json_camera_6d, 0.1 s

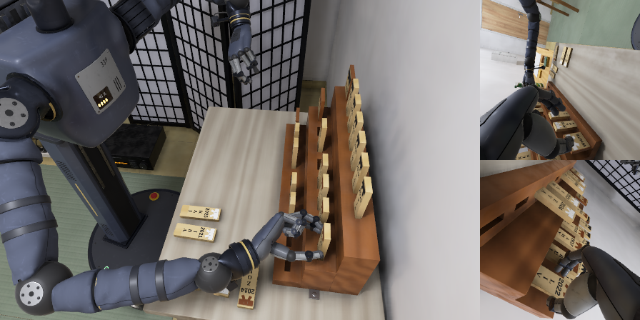R 158 165 677, 99 12 -12, 17 -77 62, 42, tips 14 18 124, 24 75 125, 6 75 126, -10 42 58, -22 41 52. L 34 -259 998, 52 72 46, 45 -69 57, 44, tips 15 -17 124, 24 -76 125, 7 -76 125, -9 -40 66, -21 -39 59. Base. Camera 1585, -5 -65 -76
{"right": {"position": [0.158, 0.165, 0.677], "rotation": [0.018, 0.628, 0.778, 0.165, -0.770, 0.617], "gripper": 0.042, "thumb": [0.014, 0.018, 0.124], "index": [0.024, 0.075, 0.125], "middle": [0.006, 0.075, 0.126], "ring": [-0.010, 0.042, 0.058], "little": [-0.022, 0.041, 0.052]}, "left": {"position": [0.034, -0.259, 0.998], "rotation": [-0.725, 0.088, 0.683, 0.451, -0.689, 0.567], "gripper": 0.044, "thumb": [0.015, -0.017, 0.124], "index": [0.024, -0.076, 0.125], "middle": [0.007, -0.076, 0.125], "ring": [-0.009, -0.040, 0.066], "little": [-0.021, -0.039, 0.059]}, "base": [0.000, 0.000, 0.000]}

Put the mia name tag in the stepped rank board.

{"right": {"position": [0.146, 0.163, 0.677], "rotation": [-0.030, 0.556, 0.830, 0.238, -0.803, 0.546], "gripper": 0.045, "thumb": [0.015, 0.016, 0.124], "index": [0.024, 0.076, 0.125], "middle": [0.006, 0.076, 0.126], "ring": [-0.010, 0.041, 0.063], "little": [-0.021, 0.040, 0.057]}, "left": {"position": [0.034, -0.259, 0.998], "rotation": [-0.725, 0.088, 0.683, 0.451, -0.689, 0.567], "gripper": 0.044, "thumb": [0.015, -0.017, 0.124], "index": [0.024, -0.076, 0.125], "middle": [0.007, -0.076, 0.125], "ring": [-0.009, -0.040, 0.065], "little": [-0.021, -0.039, 0.059]}, "base": [0.000, 0.000, 0.000]}
